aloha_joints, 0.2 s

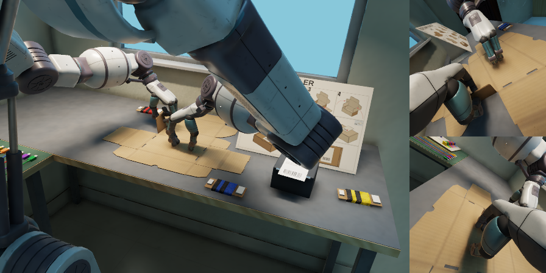R joints 46 31 -58 85 72 -58 -42, 630 -36 24, -1 -1 -100, 22 98 -1, 47, tips 21 24 153, 29 91 154, 6 92 154. L joints 54 16 -40 51 75 -76 -80, 765 98 30, 1 0 -100, 2 100 0, 0, tips 24 -44 133, 28 -66 136, 8 -54 93. Torso joints 565. Base. Camera -349 -413 575, 86 26 -44, 31 -95 5
[0.944, 0.286, -0.698, 0.885, 1.305, -1.328, -1.395, 0.00, 0.024, -0.044, 0.133, 0.028, -0.066, 0.136, 0.008, -0.054, 0.093, 0.807, 0.542, -1.007, 1.491, 1.256, -1.004, -0.733, 0.40, 0.021, 0.024, 0.153, 0.029, 0.091, 0.154, 0.006, 0.092, 0.154, 0.565, 0.000, 0.000, 0.000]

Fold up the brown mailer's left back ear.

[0.941, 0.287, -0.698, 0.887, 1.305, -1.327, -1.395, 0.00, 0.025, -0.049, 0.130, 0.029, -0.058, 0.132, 0.008, -0.054, 0.091, 0.817, 0.560, -0.998, 1.541, 1.254, -1.025, -0.698, 0.41, 0.021, 0.023, 0.153, 0.030, 0.093, 0.154, 0.006, 0.093, 0.154, 0.566, 0.000, 0.000, -0.001]
